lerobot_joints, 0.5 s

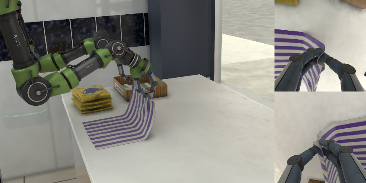R joints -15 4 107 -19 -58 -156, 592 -123 192, 27 0 -96, -96 10 -27, 0, tips 0 -5 146, 12 5 147, -12 4 148. L joints -12 3 109 -17 -58 -159, 589 148 192, 27 0 -96, 96 11 27, 0, tips 0 6 145, 12 -2 146, -12 -5 147. Torso joints 750. Base. Camera 169 -1430 644, 26 92 -30, 96 -29 -5
{"right_j1.pos": -15.4, "right_j2.pos": 3.7, "right_j3.pos": 107.5, "right_j4.pos": -19.4, "right_j5.pos": -58.5, "right_j6.pos": -156.3, "right_grip.pos": 0, "right_thumb_x.pos": 0.0, "right_thumb_y.pos": -5.2, "right_thumb_z.pos": 146.5, "right_index_x.pos": 11.5, "right_index_y.pos": 5.4, "right_index_z.pos": 146.6, "right_middle_x.pos": -11.5, "right_middle_y.pos": 4.3, "right_middle_z.pos": 148.2, "left_j1.pos": -12.2, "left_j2.pos": 2.7, "left_j3.pos": 108.7, "left_j4.pos": -16.9, "left_j5.pos": -58.3, "left_j6.pos": -159.1, "left_grip.pos": 0, "left_thumb_x.pos": 0.0, "left_thumb_y.pos": 6.4, "left_thumb_z.pos": 144.7, "left_index_x.pos": 11.5, "left_index_y.pos": -2.4, "left_index_z.pos": 146.4, "left_middle_x.pos": -11.5, "left_middle_y.pos": -5.1, "left_middle_z.pos": 146.5, "t1.pos": 750.1, "forward.pos": 0.0, "left.pos": 0.0, "turn_left.pos": 0.0}

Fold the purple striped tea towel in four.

{"right_j1.pos": -14.3, "right_j2.pos": 7.3, "right_j3.pos": 103.8, "right_j4.pos": -17.3, "right_j5.pos": -59.6, "right_j6.pos": -158.2, "right_grip.pos": 0, "right_thumb_x.pos": 0.0, "right_thumb_y.pos": 21.8, "right_thumb_z.pos": 130.0, "right_index_x.pos": 11.5, "right_index_y.pos": -14.1, "right_index_z.pos": 136.5, "right_middle_x.pos": -11.5, "right_middle_y.pos": -18.2, "right_middle_z.pos": 136.2, "left_j1.pos": -11.2, "left_j2.pos": 6.0, "left_j3.pos": 105.2, "left_j4.pos": -15.5, "left_j5.pos": -59.3, "left_j6.pos": -160.1, "left_grip.pos": 0, "left_thumb_x.pos": 0.0, "left_thumb_y.pos": -16.2, "left_thumb_z.pos": 131.8, "left_index_x.pos": 11.5, "left_index_y.pos": 16.2, "left_index_z.pos": 136.6, "left_middle_x.pos": -11.5, "left_middle_y.pos": 13.9, "left_middle_z.pos": 136.5, "t1.pos": 750.1, "forward.pos": 0.2, "left.pos": -0.1, "turn_left.pos": 0.0}
